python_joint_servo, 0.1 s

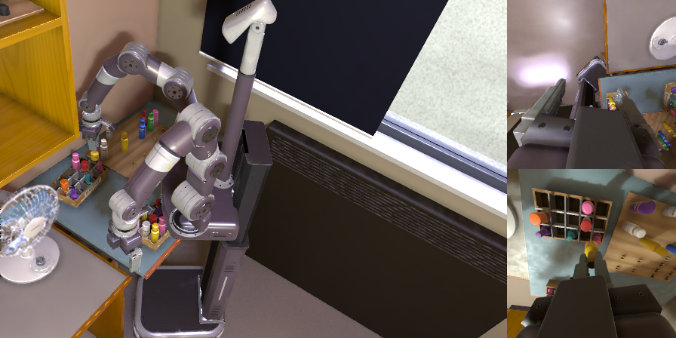R joints 12 23 33 96 -2 28 0, 422 -269 206, 0 -2 -100, -17 -99 2, 15. L joints 37 -10 16 131 0 42 -1, 251 333 355, 1 1 -100, 59 -81 0, 94. Torso joints 839. Base. Camera 191 1021 1426, -24 -69 -69, -97 12 21
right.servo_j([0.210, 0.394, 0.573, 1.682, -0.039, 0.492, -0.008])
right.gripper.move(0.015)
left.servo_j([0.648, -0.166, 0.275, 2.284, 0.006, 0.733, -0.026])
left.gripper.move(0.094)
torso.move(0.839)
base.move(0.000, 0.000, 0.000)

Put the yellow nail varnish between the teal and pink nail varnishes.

right.servo_j([0.169, 0.495, 0.615, 1.630, -0.011, 0.394, 0.079])
right.gripper.move(0.009)
left.servo_j([0.649, -0.166, 0.275, 2.284, 0.007, 0.733, -0.027])
